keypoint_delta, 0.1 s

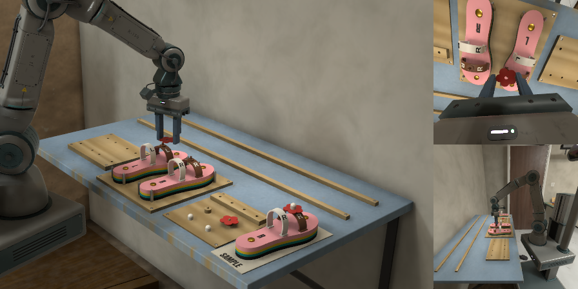R -118 603 1574, 0 100 -1, -86 0 52, 43. Base. Camera 719, 1 37 93, 100 -3 0

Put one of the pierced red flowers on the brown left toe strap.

R486505525496500504504500499 B500500500
